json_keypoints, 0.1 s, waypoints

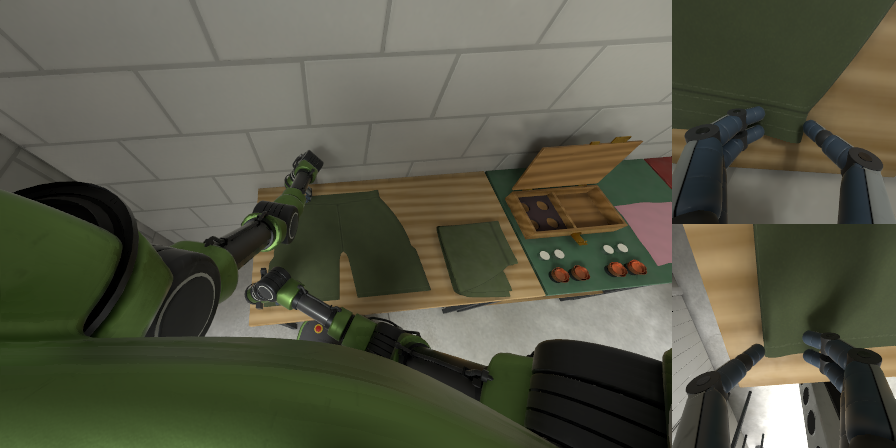R 176 289 30, 0 0 -100, 34 -94 0, 41, tips 0 -30 146, 12 28 147, -12 28 147. L 623 322 30, 0 0 -100, -34 94 0, 42, tips 0 30 145, 12 -29 147, -12 -29 147. Base. Camera 96 18 911, 45 11 -89, 25 -97 0
{"right": {"points": [176.6, 288.7, 150.0, 165.9, 317.6, 30.0, 186.7, 259.8, 30.0], "thumb": [0.0, -30.1, 145.7], "index": [11.5, 28.5, 146.8], "middle": [-11.5, 28.5, 146.8]}, "left": {"points": [623.1, 322.3, 149.5, 612.6, 351.6, 29.6, 633.6, 293.4, 29.5], "thumb": [0.0, 29.8, 145.2], "index": [11.5, -29.2, 146.6], "middle": [-11.5, -29.2, 146.6]}, "base": [0.0, 0.0, 0.000]}

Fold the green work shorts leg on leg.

{"right": {"points": [183.1, 282.4, 144.8, 173.4, 311.5, 24.8, 193.7, 253.3, 24.8], "thumb": [0.0, -30.2, 145.9], "index": [11.5, 28.8, 146.9], "middle": [-11.5, 28.8, 146.9]}, "left": {"points": [632.6, 312.3, 144.9, 622.4, 341.2, 24.9, 642.6, 283.5, 24.8], "thumb": [0.0, 30.1, 145.2], "index": [11.5, -28.8, 146.1], "middle": [-11.5, -28.8, 146.1]}, "base": [0.1, 0.4, 0.000]}
